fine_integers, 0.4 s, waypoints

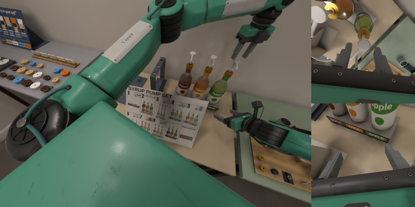R 568 -86 171, 49 61 -63, 78 -63 -1, 90. L 735 -3 391, 0 -1 -100, 69 -72 0, 46. Base. Head 35 54. Camera 117 40 686, 47 34 -82, 57 -82 0
56767,-8610,17086,-22916,-10917,-10915,8972,73545,-279,39107,29077,11714,-112,4628,0,0,0,6124,9498

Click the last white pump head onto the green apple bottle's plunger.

56716,-8600,17113,-22921,-10924,-10919,8972,68655,1742,45387,29067,11725,-94,4628,-5,2,1,6116,9494
